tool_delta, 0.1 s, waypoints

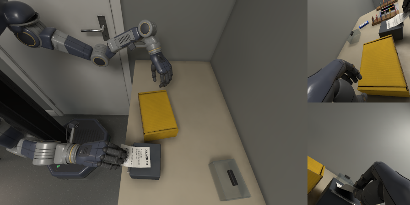R -93 497 142, 79 61 -2, 61 -79 -2, 0, tips 14 39 124, 21 48 125, 4 52 125, -12 47 121, -28 49 109. L 37 481 482, -3 100 -8, -62 4 78, 34, tips 15 -23 124, 21 -72 125, 4 -72 125, -13 -72 122, -28 -74 109. Base. Camera 615, 3 80 60, 100 -3 0

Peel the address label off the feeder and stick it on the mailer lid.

R527558460501499500500t502513495i499494497m500498499r500499500l500500500 L500500500500500499501t500500500i500500500m500500500r500499500l500500500 B500500500
